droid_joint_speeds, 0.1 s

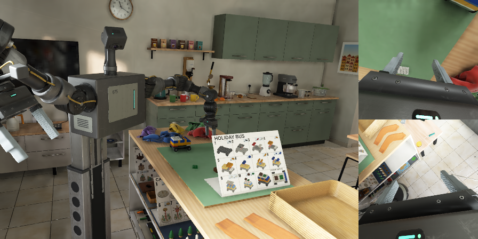R joints -6 123 1 67 -64 54 68, 456 -672 490, 49 27 -83, 40 -91 -6, 110. L joints 67 91 -83 92 -71 -5 144, 331 687 117, 6 8 -99, -81 59 0, 76. Torso joints 835. Base. Camera 975 -1013 702, -45 85 -26, 88 48 5

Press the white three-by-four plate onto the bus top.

[0.00, 0.00, 0.00, 0.00, 0.00, 0.00, 0.00, 0.00, 0.01, -0.47, 0.09, -1.00, 0.07, 0.00, -0.46, 0.31, 0.000, 0.000, 0.000, 0.00]
